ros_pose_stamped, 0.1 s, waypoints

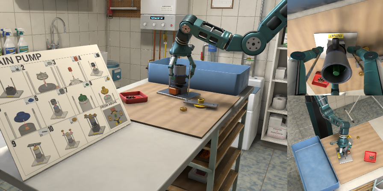R 555 164 100, 0 0 -100, -88 48 0, 74, tips 0 -45 153, 39 23 152, -40 23 152. Base. Camera -196 1160 371, 67 -68 -29, -71 -70 2
pose: {position: {x: 0.5548, y: 0.1637, z: 0.1004}, orientation: {x: 0.512, y: -0.859, z: 0.000, w: 0.001}}
gripper: {position: 0.0741}
thumb: {thumb_x: 0.0000, thumb_y: -0.0452, thumb_z: 0.1526}
index: {index_x: 0.0393, index_y: 0.0227, index_z: 0.1523}
middle: {middle_x: -0.0395, middle_y: 0.0228, middle_z: 0.1522}
base: {forward: 0.0000, left: 0.0000, turn_left: 0.000}

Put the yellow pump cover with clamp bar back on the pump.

pose: {position: {x: 0.5548, y: 0.1637, z: 0.1154}, orientation: {x: 0.518, y: -0.855, z: 0.000, w: 0.001}}
gripper: {position: 0.0745}
thumb: {thumb_x: 0.0000, thumb_y: -0.0454, thumb_z: 0.1525}
index: {index_x: 0.0390, index_y: 0.0224, index_z: 0.1522}
middle: {middle_x: -0.0396, middle_y: 0.0221, middle_z: 0.1523}
base: {forward: -0.0001, left: 0.0000, turn_left: 0.000}
